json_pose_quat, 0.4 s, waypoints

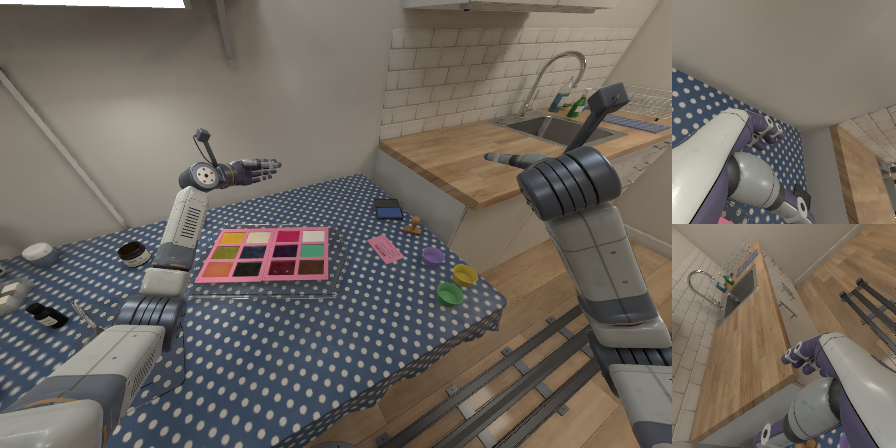R 583 -333 397, 95 15 -27, 8 -96 -26, 84, tips 15 0 126, 21 97 127, 4 102 126, -12 99 122, -28 100 105. L 771 228 286, 41 -91 -9, -84 -41 36, 89, tips 15 4 125, 21 -99 126, 4 -102 126, -12 -99 122, -28 -99 105. Base. Head 3 41. Camera 134 4 608, 75 4 -66, 5 -100 0
{"right": {"position": [0.583, -0.333, 0.397], "rotation": [0.130, -0.795, 0.045, -0.591], "gripper": 0.084, "thumb": [0.015, 0.000, 0.126], "index": [0.021, 0.097, 0.127], "middle": [0.004, 0.102, 0.126], "ring": [-0.012, 0.099, 0.122], "little": [-0.028, 0.100, 0.105]}, "left": {"position": [0.771, 0.228, 0.286], "rotation": [0.463, 0.683, -0.283, 0.489], "gripper": 0.089, "thumb": [0.015, 0.004, 0.125], "index": [0.021, -0.099, 0.126], "middle": [0.004, -0.102, 0.126], "ring": [-0.012, -0.099, 0.122], "little": [-0.028, -0.099, 0.105]}, "base": [0.000, 0.000, 0.000], "head": [0.052, 0.721]}

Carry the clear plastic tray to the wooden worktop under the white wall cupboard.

{"right": {"position": [0.637, -0.245, 0.314], "rotation": [0.200, -0.863, 0.029, -0.464], "gripper": 0.082, "thumb": [0.015, 0.000, 0.125], "index": [0.021, 0.094, 0.126], "middle": [0.004, 0.092, 0.125], "ring": [-0.012, 0.091, 0.122], "little": [-0.028, 0.093, 0.108]}, "left": {"position": [0.775, 0.318, 0.255], "rotation": [0.448, 0.777, -0.197, 0.395], "gripper": 0.077, "thumb": [0.015, -0.001, 0.125], "index": [0.021, -0.093, 0.126], "middle": [0.004, -0.092, 0.125], "ring": [-0.012, -0.091, 0.122], "little": [-0.028, -0.093, 0.108]}, "head": [0.050, 0.721]}
